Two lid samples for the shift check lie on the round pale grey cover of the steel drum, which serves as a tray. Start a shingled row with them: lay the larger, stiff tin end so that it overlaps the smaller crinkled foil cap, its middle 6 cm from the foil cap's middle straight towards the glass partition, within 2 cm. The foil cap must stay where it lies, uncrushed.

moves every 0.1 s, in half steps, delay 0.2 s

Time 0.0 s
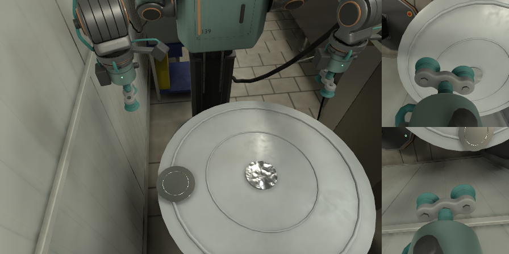C553 R467603348501600499523499403040e478531423 L581613362499600499495499400040e613539426

hold
R506512498493502498500
R515530495482504496500
R523544492473506494500
R529554492468508494500
R529558492466510492500
R528558491463510491500e527502510
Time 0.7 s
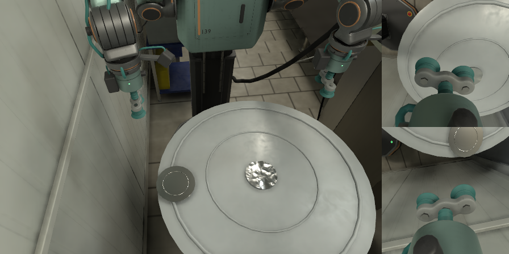C553 R470611346504599484520484403040e483531425 L581613362499600499495499400040e613539426

R526560489463508491500e504498505
R525560487463508491500e487498498
R525560487463508491500e480502485
R525562487464510493500e487512473
R523562486464510493500e489520460
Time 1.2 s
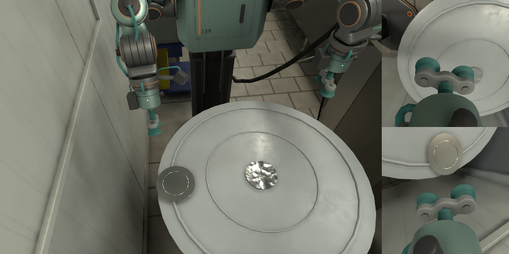C553 R478627343509587452510452413040e488532426 L581613362499600499495499400040e613539426

R522562484463508491500e489530449
R516556484473506494500e485534448
R510548486e485530454
R505532490496502499500
hold
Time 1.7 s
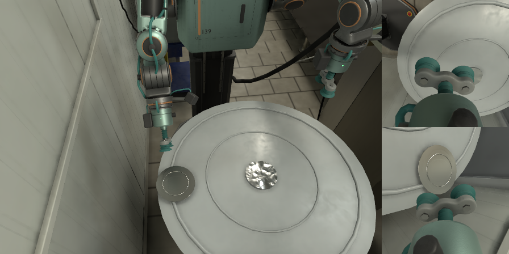C553 R483644339510570429501429429040e484538415 L581613361499600499495499400040e613539426

R503502501
hold
hold
R501504491508500499500
R506512479522500501500
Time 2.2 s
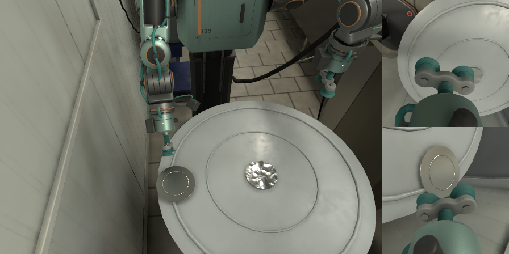C553 R484646338510569428500428430040e483540411 L581613362499600499495499400040e613539426

R509518472529500505500
R511520469532498506500
R511520469533498504500
R508522472533500504500
R506526475534500506500
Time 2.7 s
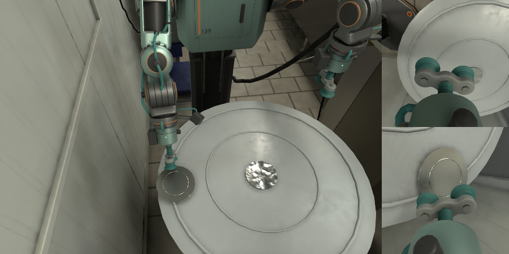C553 R486650332508584446503446416040e483543408 L581613362499600499495499400040e613539426

R506528475534500506500
R507530477533500504500
R506532479533500504500
R503530484524500503500
R501524489511500503500
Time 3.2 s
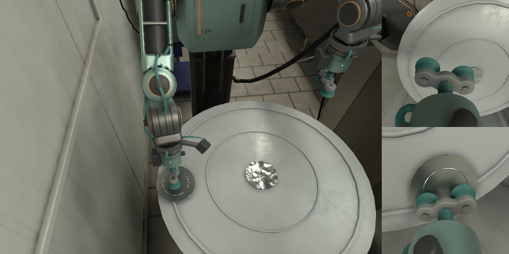C553 R488658325504597475504475403040e482553398 L581613362499600499495499400040e613539426

R501514496
hold
hold
L500500500
R500502500499500498460
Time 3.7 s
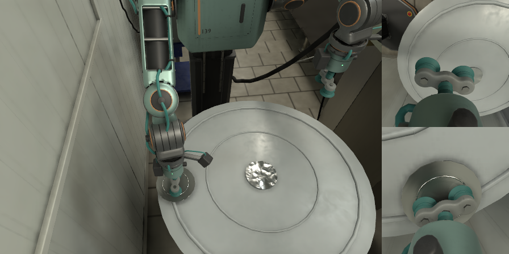C553 R488662323502599483504483402040e481561393 L581613362499600499495499400040e613539426

hold
R500502500498500501500
hold
hold
hold
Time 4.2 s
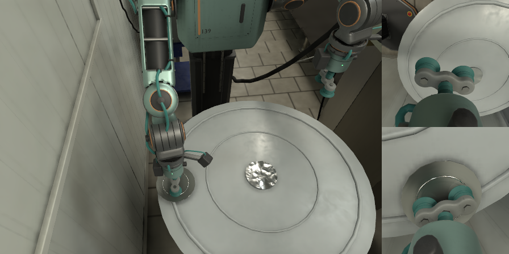C553 R488662323502598483504483402000e481560393 L581613362499600499495499400040e613539426

hold
R506490498
R518472496
R542462492500498500500
R570462489500492500500
R592470484500486500500
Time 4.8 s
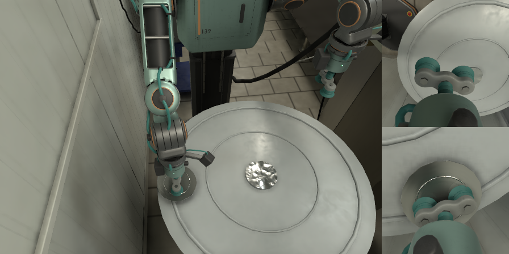C553 R490659322502599483504483401000e482559394 L580613362499600499495499400040e613539426

R601480481502482499500
R604488482503480497500
R603494480503480497500
R601500481504480499500
R604504482504478499500
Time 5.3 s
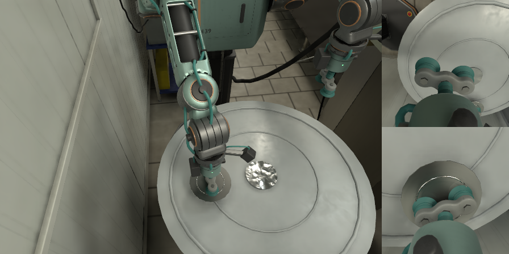C553 R514652318504599487517487402000e491564394 L581613362499600499495499400040e613539426

R602510483501480497500
R597516482501484497500
R575522485499488498500
R549524490
R525518494
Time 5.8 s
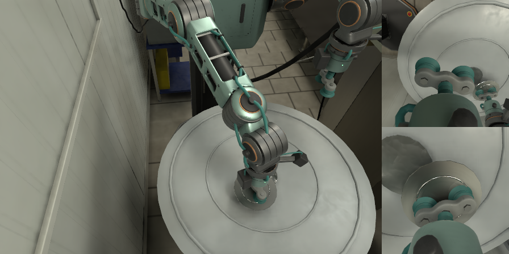C553 R542654314506600494535492407000e502586389 L581613362499600499495499400040e613539426

R509508497
hold
hold
hold
hold
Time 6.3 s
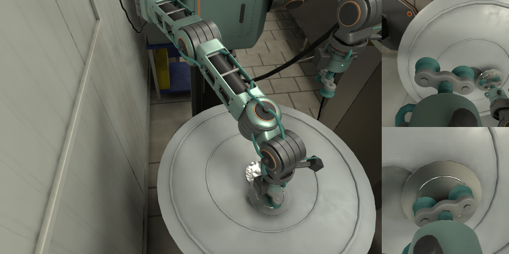C553 R549657313507600494537492408000e506598389 L581613362499600499495499400040e613539426

hold
R501500496
hold
hold
hold
R501504497499500498500
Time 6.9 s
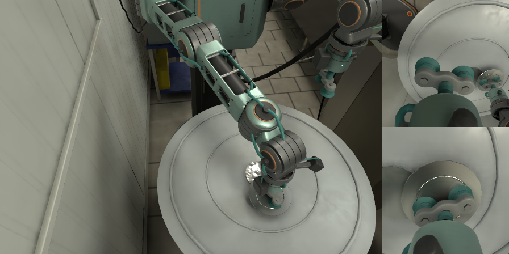C553 R549657313507600494537492408000e506599388 L581613362499600499495499400040e613539426

R499510498
R499514498499500496500
R501512497
hold
hold
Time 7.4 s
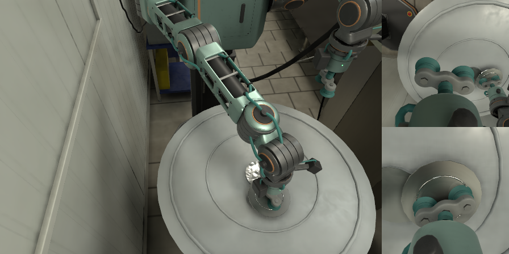C553 R549659312508599494537491407000e506600388 L581613362499600499495499400040e613539426

hold
hold
R499500498502500499530
hold
R501502497
hold
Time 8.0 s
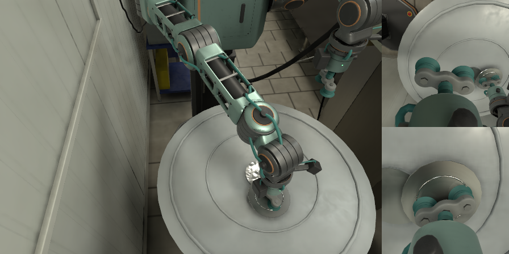C553 R549660313508600495537492407000e506602388 L581613362499600499495499400040e613539426

R502498499497500499500
R498480501494500496500
R495460504491502492500
R489446510486502484500
R483442518480500477500e467366528
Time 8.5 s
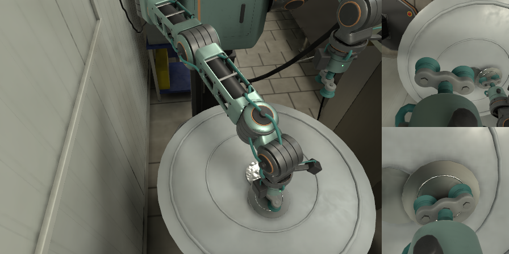C553 R549659312510599493537490408040e505597388 L581613361499600499495499400040e613539426

R477442525477500474500e466372539
R472448528476500472500e465390541
R468454530476500472500
R464460531477500474500
R463460534477502474500
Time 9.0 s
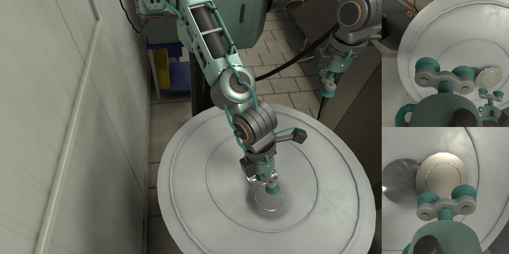C553 R544644317529592474532465412040e497564396 L581613362499600499495499400040e613539426

R463464535477502474500
R466470532480500477500
R472478524484500482500
R485490511492500490500
R497498503
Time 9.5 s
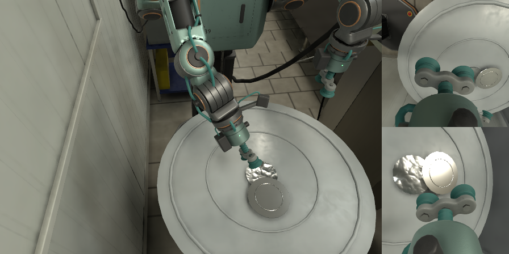C553 R534634326549575455520440422040e485546406 L581613362499600499495499400040e613539426

R502502499500500500500
hold
hold
hold
hold
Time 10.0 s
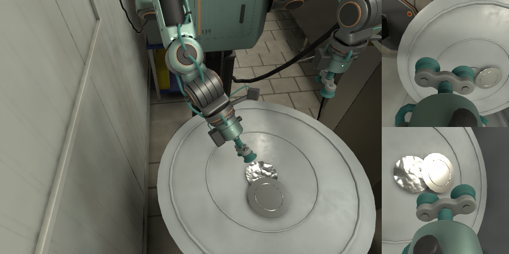C553 R533633327552570452517436425040e483545407 L581613361499600499495499400040e613539426

R498500501
R499502503
hold
hold
hold
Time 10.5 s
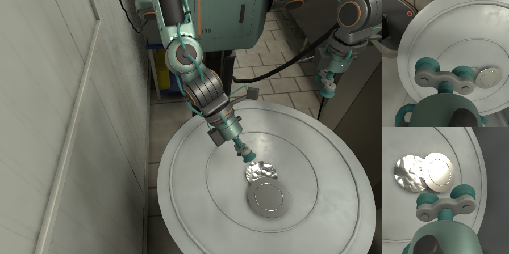C553 R532633328552571452517436425040e483544407 L581613362499600499495499400040e613539426

hold
hold
hold
hold
hold
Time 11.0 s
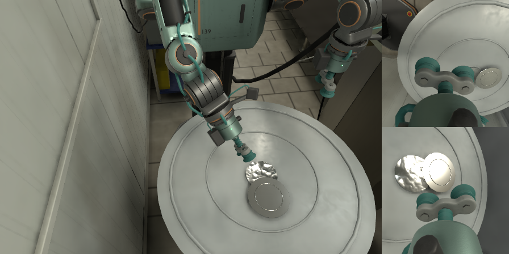C553 R532633328552571452517436425040e483544407 L581613362499600499495499400040e613539426

hold
hold
hold
hold
hold
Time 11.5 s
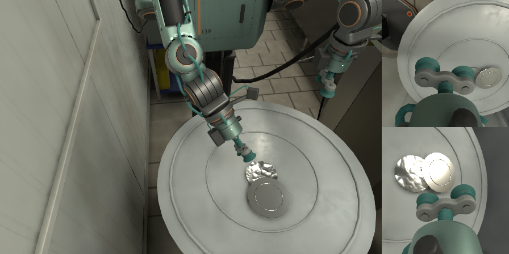C553 R532633328552571452517436425040e483544407 L581613362499600499495499400040e613539426

done
